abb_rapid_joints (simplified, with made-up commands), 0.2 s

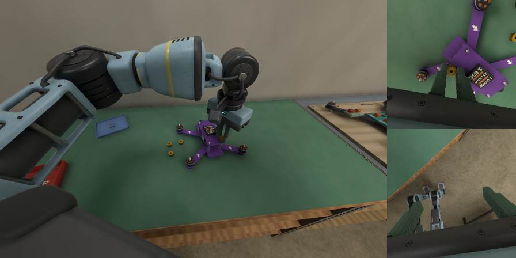R joints 26 121 30 122 128 -90 42, 366 -339 205, 0 0 -100, 0 -100 0, 110. L joints 133 16 -92 89 -79 92 44, 517 32 80, -1 0 -100, 48 88 -1, 17. Torso joints 329. Base. Head 19 44. Camera 217 27 384, 68 24 -69, 33 -95 0
T_ROB_R: MoveAbsJ [26.4,121.5,29.6,122.2,127.9,-90.1,42.2], v10, fine, tool0;
T_ROB_R: g_MoveTo 110.0;
T_ROB_L: MoveAbsJ [133.2,16.2,-91.5,88.9,-79.1,91.8,44.1], v10, fine, tool0;
T_ROB_L: g_MoveTo 17.0;
Set_torso [329.4];
Set_base [0.0,0.0,0.0];
Set_head [19.0,43.6];

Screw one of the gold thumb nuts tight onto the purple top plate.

T_ROB_L: MoveAbsJ [131.6,16.4,-89.5,89.0,-80.5,93.1,15.9], v40, fine, tool0;
T_ROB_L: g_MoveTo 12.4;
Set_base [-0.1,0.0,0.0];
